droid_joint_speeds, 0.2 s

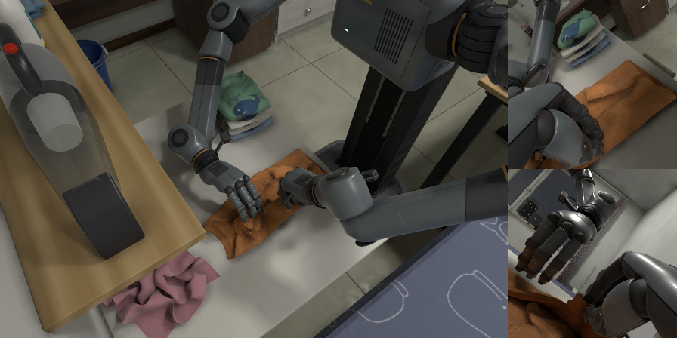R joints 56 31 -80 63 -7 52 63, 547 111 791, -8 71 -70, -8 70 71, 0, tips 17 43 121, 24 57 124, 6 56 124, -13 53 121. L joints 88 80 -119 110 -36 33 95, 438 150 780, -2 -1 -100, -7 100 0, 0, tips 17 -39 124, 24 -54 125, 6 -55 124, -13 -52 121. Torso joints 544. Base. Camera 768 425 1496, -33 -47 -82, -81 58 0

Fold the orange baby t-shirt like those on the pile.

[0.00, 0.00, 0.00, 0.00, 0.00, 0.00, 0.00, 1.00, 0.000, 0.000, 0.000, 0.000, 0.000, 0.000, 0.000, 0.000, 0.000, 0.000, 0.000, 0.000, -0.18, -0.14, 0.05, -0.13, 0.07, -0.04, -0.19, 1.00, 0.000, -0.012, -0.003, -0.002, 0.010, -0.002, 0.000, 0.005, 0.000, 0.000, 0.000, 0.000, 0.000, 0.000, 0.000, 0.00]
